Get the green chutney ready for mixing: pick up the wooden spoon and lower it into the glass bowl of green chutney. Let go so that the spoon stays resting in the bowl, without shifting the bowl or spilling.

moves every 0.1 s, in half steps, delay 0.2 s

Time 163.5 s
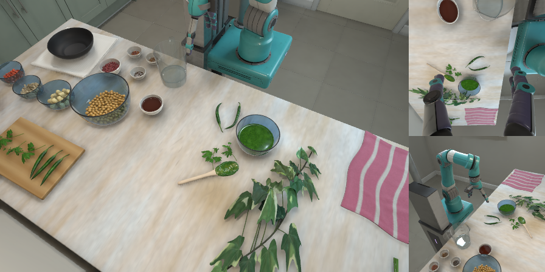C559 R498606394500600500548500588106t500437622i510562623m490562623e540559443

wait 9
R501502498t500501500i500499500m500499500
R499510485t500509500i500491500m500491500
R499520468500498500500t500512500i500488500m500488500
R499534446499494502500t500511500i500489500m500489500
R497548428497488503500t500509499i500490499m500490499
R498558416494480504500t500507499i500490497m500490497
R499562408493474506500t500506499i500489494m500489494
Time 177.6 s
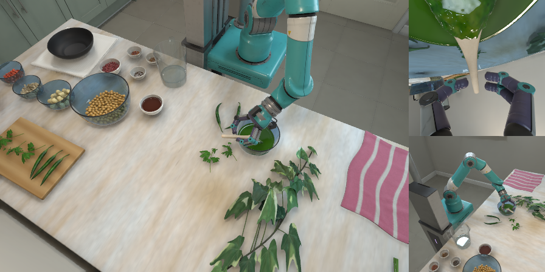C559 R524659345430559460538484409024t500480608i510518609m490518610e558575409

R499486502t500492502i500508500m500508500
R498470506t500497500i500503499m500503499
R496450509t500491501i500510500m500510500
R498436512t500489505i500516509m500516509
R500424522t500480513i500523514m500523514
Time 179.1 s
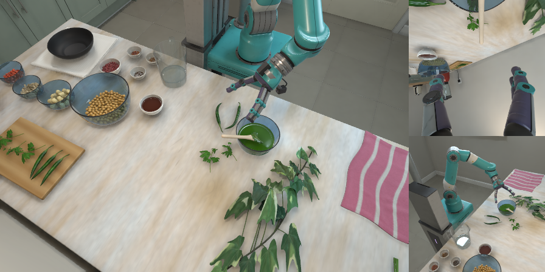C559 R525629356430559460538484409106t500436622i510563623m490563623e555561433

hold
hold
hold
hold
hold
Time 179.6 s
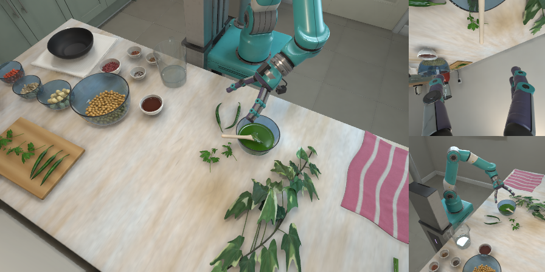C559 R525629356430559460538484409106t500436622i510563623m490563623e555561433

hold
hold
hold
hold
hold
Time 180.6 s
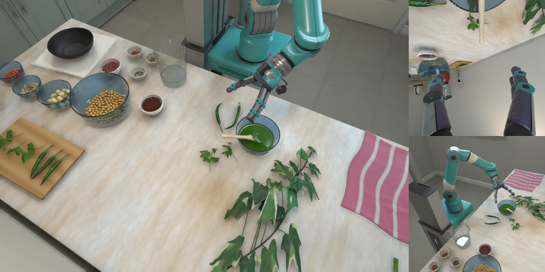C559 R525629356430559460538484409106t500436622i510563623m490563623e555561433

done
